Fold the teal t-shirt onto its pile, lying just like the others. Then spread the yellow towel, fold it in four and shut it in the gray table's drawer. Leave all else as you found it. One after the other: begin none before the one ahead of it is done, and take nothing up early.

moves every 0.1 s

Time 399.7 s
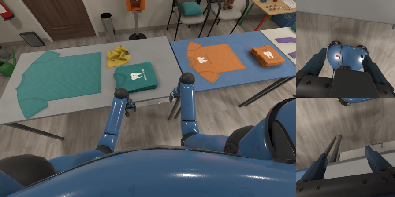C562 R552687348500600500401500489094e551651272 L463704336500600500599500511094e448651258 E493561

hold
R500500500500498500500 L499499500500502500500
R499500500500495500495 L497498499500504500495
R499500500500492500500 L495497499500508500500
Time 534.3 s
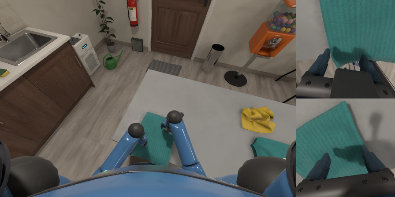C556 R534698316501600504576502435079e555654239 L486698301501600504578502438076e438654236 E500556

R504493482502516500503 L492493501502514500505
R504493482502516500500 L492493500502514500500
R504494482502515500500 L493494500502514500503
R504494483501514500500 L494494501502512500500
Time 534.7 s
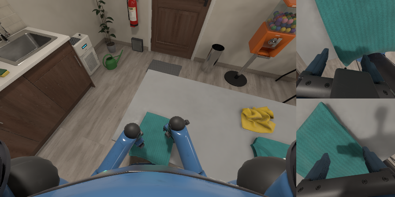C556 R535695308502600507558505418082e558653230 L482695301502600507563504422084e436653233 E500556

R503495486501513500503 L495495501501511500500
R502496489501510500500 L496496500501509501500
R502497492501507500500 L497497500501506501500
L498498500
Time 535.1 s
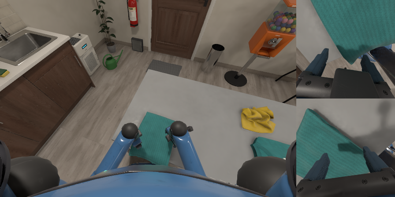C556 R536693303503600508544506410085e560652224 L481694301503600508551506414084e436653232 E500556

R500500499
hold
hold
B498501499
B491504494
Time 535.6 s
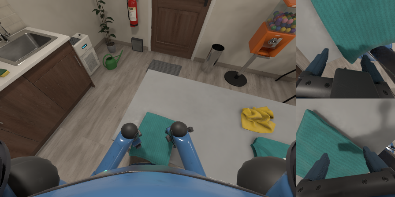C556 R536694303503600508543506410085e560652224 L480693301503600508551506414084e436653231 E500556

B482508488
B473512482
B465515477
B458519473
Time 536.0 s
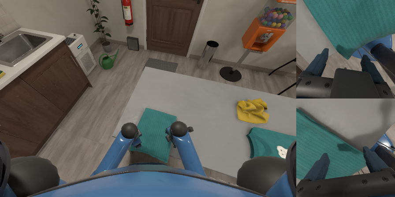C556 R536694302503600508544506410085e560652223 L480694301503600508551505414084e436653231 E500556

B454521469
B450523466
B448524464
B447525464
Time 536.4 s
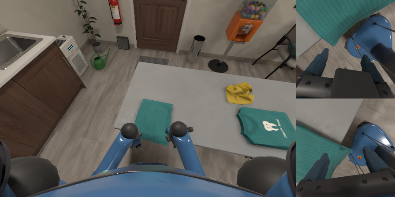C556 R536694303503600508544506410085e560652224 L480693301503600508551506414084e436653232 E500556

B448525465
B450524466
B454521469
R500500501 B460518472
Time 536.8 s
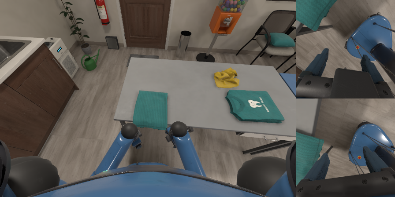C556 R537693303503600509544506410085e561652225 L480693302503600508551506414084e436653233 E500556

B467515477
B474512482
B482508488
B491504494
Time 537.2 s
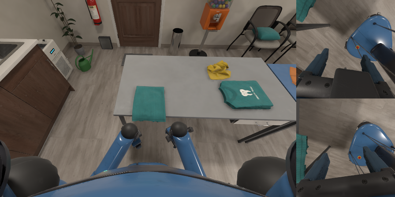C556 R537693303503600509544507410085e561652225 L480693302503600508551506414084e436653233 E500556

hold
hold
hold
hold
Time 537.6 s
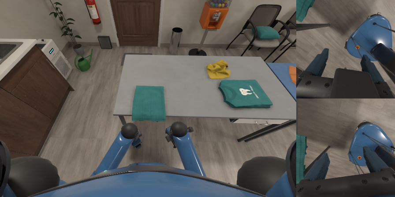C556 R536694302503600508544506410085e560652223 L480693301503600508551505414084e436653231 E500556

hold
B500500500
R499501502502501501500 L499501502502501501500
R498504506505502502500 L499504506505502502500
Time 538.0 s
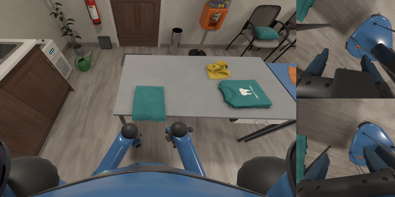C556 R536694304502599510543508410085e561652224 L480694302502600509551507414084e436653232 E500556

R496506508508503502500 L499506509508504502500
R495507509510504502500 L499507510510505503503
R494508510512505503500 L498509511512506504500
R493509511514505504503 L497509512513506505500
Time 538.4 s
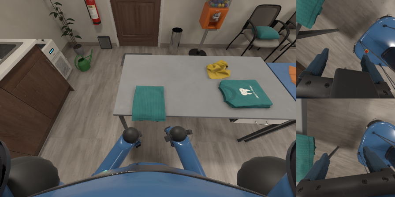C556 R534697307500597524537522410085e563650219 L480697306499597524544522413084e433652229 E500556

R493509512514505504500 L497509513514506504500
R494509513514505504500 L498509513514507504500
R494509513514505504500 L498509514514507505500
R494509512513506504500 L498509514514506505500
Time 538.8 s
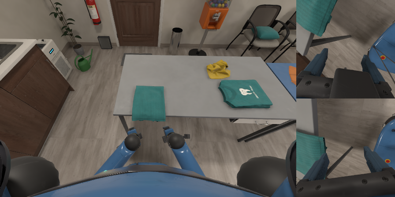C556 R531701313497590544528543414088e568648215 L479701312496590544532543416087e428651227 E500556

R494509512513506504500 L498508513514506504500
R494508512514505504500 L498508513513506504500
R494508511514505504500 L498509513513506504500
R494508511514505504500 L498508513514507504503
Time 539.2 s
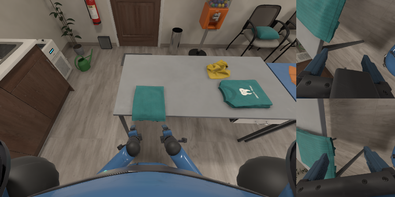C556 R529705318497578562518562423088e572647215 L478705319495578562522562424087e425650225 E500556

R495508512514505504500 L498508512514507505500
R495508512514506504500 L498508512513506505500
R494508511513506504500 L499508512513506504500
R494507511513505504500 L499507512513506504500
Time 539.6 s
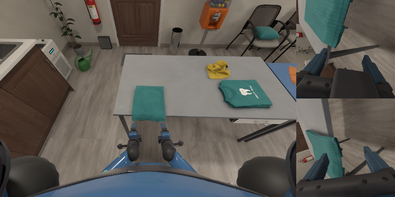C556 R526709324499563577508577437088e574648218 L477709324497563577510577437090e424649225 E500556

R495506511513505504500 L499507511513506504500
R496506509511505503503 L499506510511506503500
R497504506508504502500 L499504507508504503500
R498502504506502502500 L500503505506503502500
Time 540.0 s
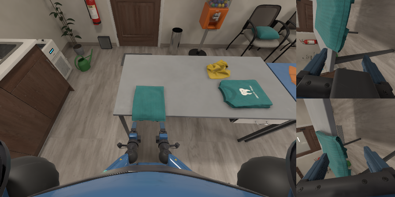C556 R524712327502549587501587451088e574650224 L477712328501550587501587450090e425650225 E500556

R499501503
L500500501501500500500
R500500500
hold
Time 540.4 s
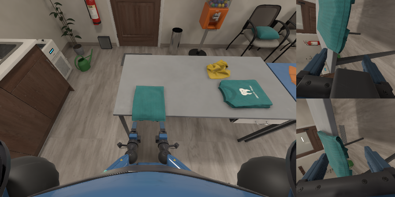C556 R524712328502547588499588453091e573650225 L477712329502547588499588453090e425650226 E500556

hold
hold
R500500502502500500500 L500500502501500500500
R500501505503500500500 L500501505502500500500
R500502508504500500500 L499502508504500500500
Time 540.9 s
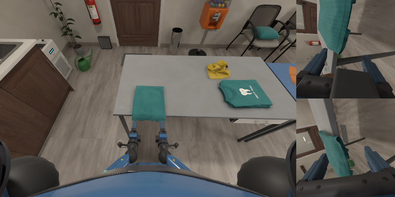C556 R524712330502544590499590456091e572650225 L477712331502545589499589455090e426650226 E500556

R500502511505500500500 L499503510505500500500
R501503512505500500500 L499504512505500500500
R500503513505500500503 L500504513506500500504
R501504513506500500500 L500504513506500500500
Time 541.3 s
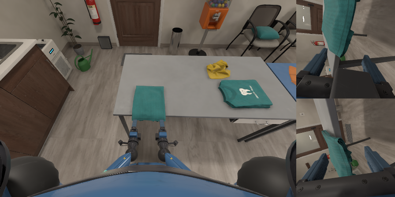C556 R524714335502537593499593463091e568651228 L477714336502537593499593463090e430652229 E500556

R500503514506500500500 L500503514506500500500
R501502513505500500500 L499503514505500500500
R501501514 L500502514503500500500
R501501513501500500500 L500501514
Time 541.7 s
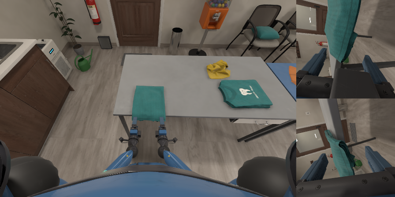C556 R524715342501531595499595469094e563653231 L477715343502531595500595469094e435653233 E500556

R500500513 L500499514
R500500513 L500500513
R500499514 L500500514
R500500514 L500500514
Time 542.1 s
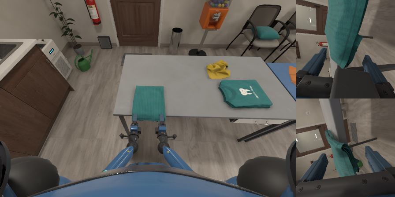C556 R525715348501531595499595469094e560654234 L477716349502531595500595469094e439654236 E500556

R500500513 L500499514
R500499512 L500499513
R500500510 L500500512
R500499509 L500500509
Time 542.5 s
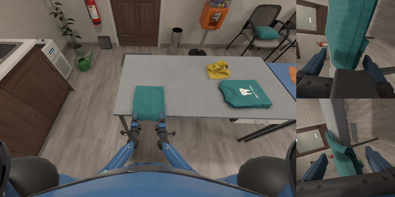C556 R525715353502531595499595469094e557654238 L477715355502531595499595469094e442654240 E500556

R500500506 L500500505
R500500502 L500499503
hold
hold
R500500500
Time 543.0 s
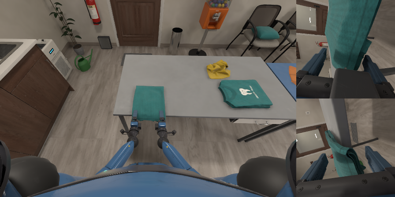C556 R525715354502531595499595469094e557654239 L477715356502531595499595469094e442654241 E500556

R500500500500501500492 L500500500500500500491
R500498500 L500499499
R500497499500500500483 L500497499500500500483
R500497498 L500496498
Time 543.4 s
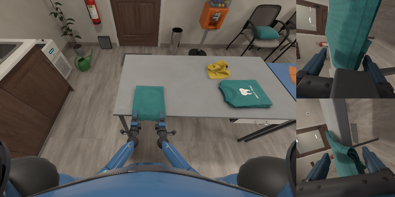C556 R525714354502531595499595469076e557654239 L477715355502531595499595469088e442654240 E500556

R500496498500500500492 L501495498500500500481
R500496499 L500496499
R500496499500500500491 L500496499500500500491
R500496499 L500496499
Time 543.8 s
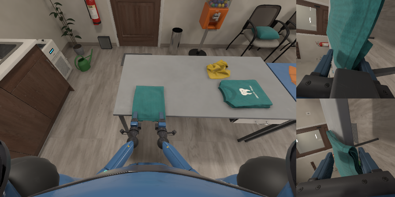C556 R525713353502531595499595469059e557654237 L477713355502531595499595469060e441654239 E500556

R500496499500500500492 L500496499500500500492
R500496499 L500496499
R500497499500500500491 L500496499500500500491
R500497499 L500496499
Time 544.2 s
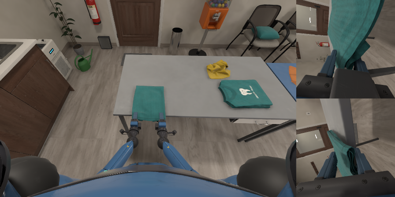C556 R525711353502531595499595469042e558654236 L477711355502531595499595469043e441654238 E500556

R500496499500500500492 L500496499500500500492
R500496498 L500496498
R500497498 L500496498
hold
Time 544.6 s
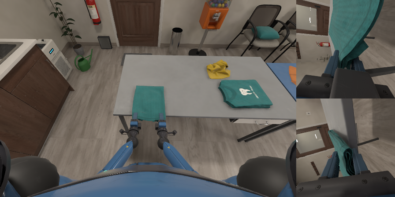C556 R525710352502531595499595469034e559654235 L477710354502531595499595469035e440654237 E500556

R500499500
hold
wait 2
R500500500501500500489 L500500500501500500490
R500501500501500500479 L500501500501500500490
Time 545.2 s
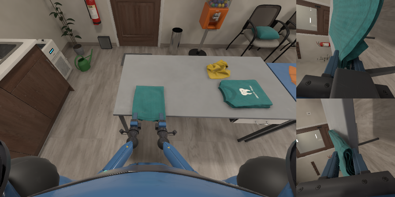C556 R525710352502531595499595469034e559654235 L477710354502531595499595469035e440654237 E500556

R500501500 L500502500500500500490
R500501500500500500474
R500502500 L500501500
R500502500500500500495 L500502500500500500490
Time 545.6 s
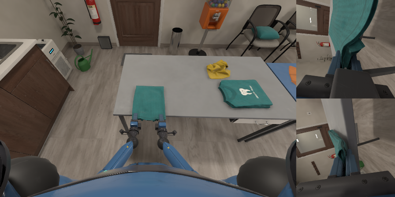C556 R525710352502530595499595470010e559654236 L477710354502531595499595469025e440654237 E500556

R500502500500500500495 L500502500500500500490
R500501500500500500495 L500501500500500500492
L500500500500500500492
R500500499 L500500500500500500492
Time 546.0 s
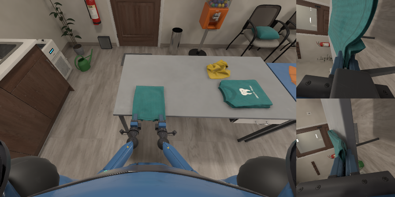C556 R525711352502530595499595470009e558654236 L477711354502531595499595469016e440654238 E500556

hold
R500500500 L500500499500500500495
L500500499500500500495
L500500500500500500495
hold
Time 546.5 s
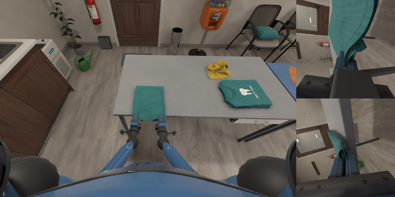C556 R525711352502530595499595470009e558654236 L477711354502531595499595469010e440654238 E500556

hold
hold
hold
R500497500499500500500 L500497500499500500500
R500495501 L500495500
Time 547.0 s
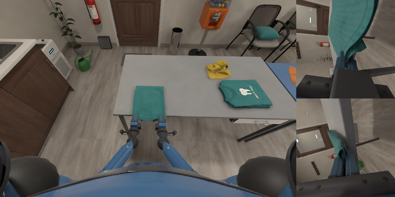C556 R524711352502531595499595469009e559654236 L477711354502531595499595469009e440654237 E500556

R500493501498500500500 L500493501498500500500
R500490502498500500500 L499491502
R500489502498500500500 L499488502498500500500
R500488502497500500500 L500487502497500500500
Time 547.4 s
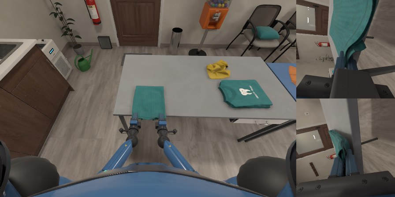C556 R525707353502534594499594466009e559654234 L477707355502534594499594466009e440654236 E500556

R500487502497500500500 L500487502497500500500
R500486502497500500500 L500487502497500500500
R500487503497500500500 L500487503497500500500
R500488503498500500500 L500487502498500500500
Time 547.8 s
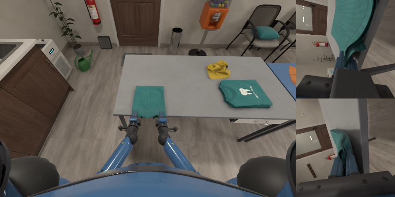C556 R525701354502539592499592461009e560653233 L477701356502539592499592461009e439654235 E500556

R500488502498500500500 L500488502498500500500
R500489501498500500500 L500490502498500500500
R500492501498500500500 L500492501498500500500
R500494501 L500494500
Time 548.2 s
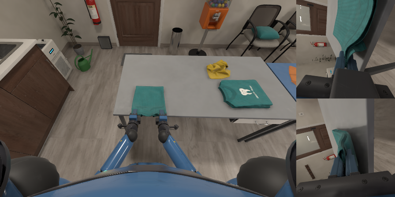C556 R525697355502542591499591458009e560653233 L477697356503541591499591459009e439653234 E500556

L500497500
hold
L500499500
hold
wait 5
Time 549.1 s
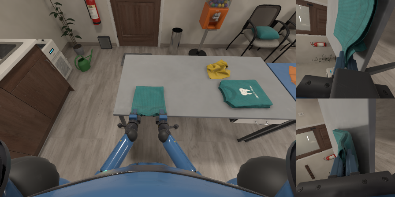C556 R525696355502542591499591458009e560653233 L477696356503542591499591458009e439653234 E500556

L500500500499500500500
hold
hold
hold
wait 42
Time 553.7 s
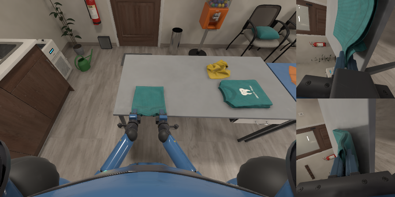C556 R525696355502542591499591458009e560653233 L477696357503542591499591458009e439653234 E500556

R500497501498500500500 L500496501499500501500
R501493503496500500500 L500493503497499501500
R501489505495500500500 L500490505495499500500
R500487506493500500500 L500487506493500500500
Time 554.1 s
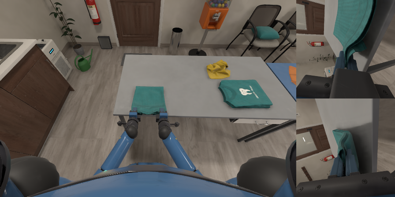C556 R525692357502547588499588453009e559654233 L477693358501547588499588453009e440654235 E500556

R500485507492500500500 L500485507492500500500
R500483508492500500500 L500483508492500500500
R500483508491500500500 L500483507491500500500
R500482508491500500500 L500482507491500500500
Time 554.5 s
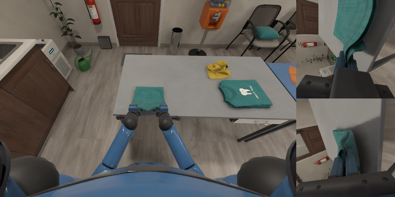C556 R525685360502559581499581441009e556654238 L477685361502559581499581441009e443654240 E500556

R500482507491500500500 L500483508491500500500
R500483507491500500500 L500483508491500500500
R500483508491500500500 L500482507491500500500
R501482508491500500500 L500482507491500500500
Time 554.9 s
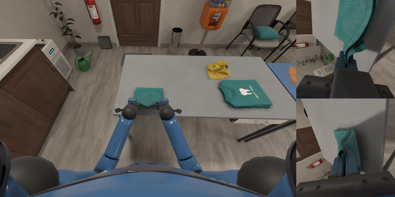C556 R525677363501569572499572431009e553654247 L477677365502569572499572431009e446654248 E500556

R501483508491500500500 L500482508491500500500
R500483508491500500500 L500483508491500500500
R500483509492501500500 L500484509492500500500
R500484510492501500500 L500484510492500501500
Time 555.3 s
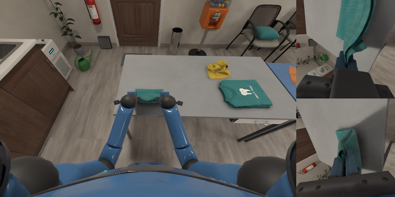C556 R525670367501578563498563422009e549653258 L477670369502578563498563422009e450653260 E500556

R500484510492500500500 L500483510492500501500
R500483510492500500500 L500483510492500500500
R501483510492500500500 L500484510492500500500
R500484511492500500500 L500484510493499500500
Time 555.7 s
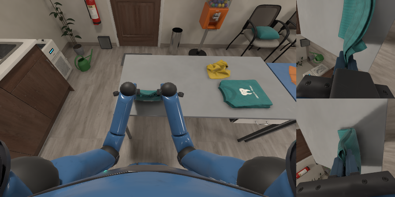C556 R525663372501585553498553415009e545650271 L477663373501585553498553415009e454650273 E500556

R500484510493500500500 L500484510493499500500
R500483510493500500500 L500483510492500500500
R501483510492500500500 L500483510492500500500
R500483510492500500500 L500483510493500500500
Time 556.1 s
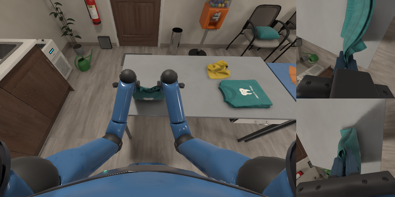C556 R525655377501590543498543410009e543645284 L477656378501590543498543410009e457645285 E500556

R500485509493500500500 L500484509493500500500
R500486508494500500500 L500486508493500500500
R500489506495500500500 L500489506495500500500
R500492504497500500500 L500492504497500500500
